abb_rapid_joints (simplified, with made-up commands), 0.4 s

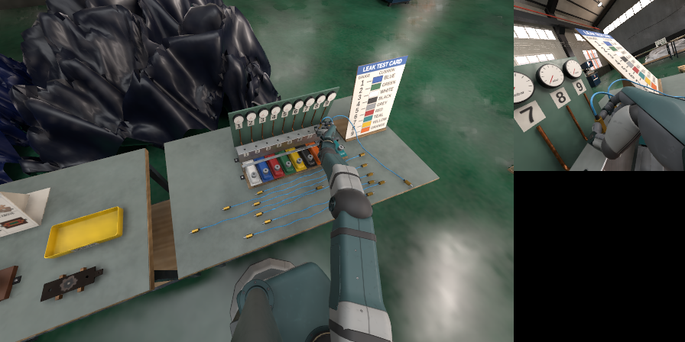R joints -57 82 45 -26 71, 501 758 896, -8 94 -34, 98 13 14, 1, tips 19 36 106, 18 60 106, 6 45 62. Torso joints 630. Base. Head 70 60. Camera -38 236 1565, 17 47 -87, 94 -34 0
MoveAbsJ [-57.4,82.3,44.9,-26.4,71.0], v10, fine, tool0;
g_MoveTo 1.2;
Set_thumb [19.1,36.5,106.0];
Set_index [18.3,60.0,106.2];
Set_middle [6.3,45.4,62.5];
Set_torso [630.4];
Set_base [0.0,0.0,0.0];
Set_head [70.3,60.0];

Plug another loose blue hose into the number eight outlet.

MoveAbsJ [-57.4,85.2,42.1,-28.2,68.5], v30, fine, tool0;
g_MoveTo 0.0;
Set_thumb [21.1,56.5,93.0];
Set_index [22.2,43.0,96.2];
Set_middle [6.3,45.4,62.0];
